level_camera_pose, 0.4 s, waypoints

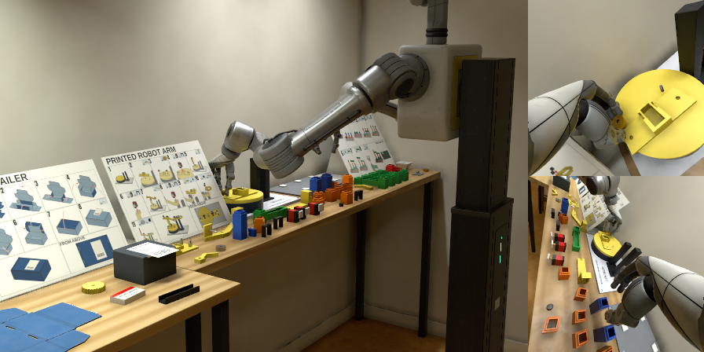R 229 412 2550, 0 100 0, -97 0 -22, 43, tips 14 21 134, 26 80 135, 7 80 135, -11 43 71. L -145 514 2324, 1 100 0, 71 -1 -70, 26, tips 15 -29 134, 26 -71 135, 7 -71 135, -11 -47 60. Base. Camera 604, 0 20 98, 100 0 0
R557603887500600500403500478043t500500500i500500500m500500500r500500500 L464629831501600500571499430026t500500500i500500500m500500500r500500500 B500500500

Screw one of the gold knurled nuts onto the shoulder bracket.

R557603888500600500403500478043m500501500 L464629832500600500599500513025t500501499i500502500m500501500r500501500
